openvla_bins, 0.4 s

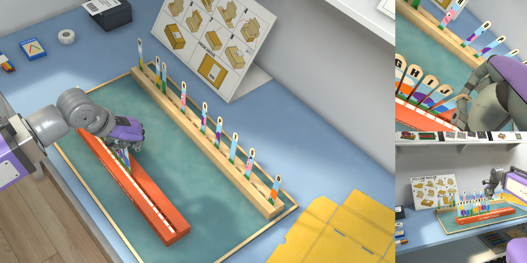R -176 42 1207, -7 69 72, 86 -33 40, 0, tips 17 41 103, 20 51 102, 7 33 70, -8 29 64, -17 31 57. Base. Camera 1101, 4 -64 -77

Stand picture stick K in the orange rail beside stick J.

127 129 130 128 128 128 0 128 123 132 127 132 132 128 128 128 128 128 128 128 128 128 128 128 128
